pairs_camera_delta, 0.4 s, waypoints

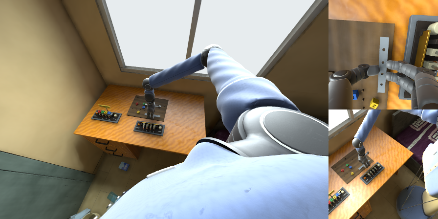R -113 55 1044, -1 60 80, -19 78 -59, 13, tips 0 -19 159, 15 16 160, -15 16 160. Base. Head -30 53. Camera 1666, 0 -60 -80

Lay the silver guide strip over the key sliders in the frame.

position x=-10 y=+32 z=-74 rotation rx=-0.1 ry=+0.1 rz=-0.1 grip=-13 thumb thumb_x=+0 thumb_y=+4 thumb_z=-2 index index_x=+0 index_y=-3 index_z=-2 middle middle_x=+0 middle_y=-3 middle_z=-1 | base forward=+0 left=+0 turn_left=+0.0
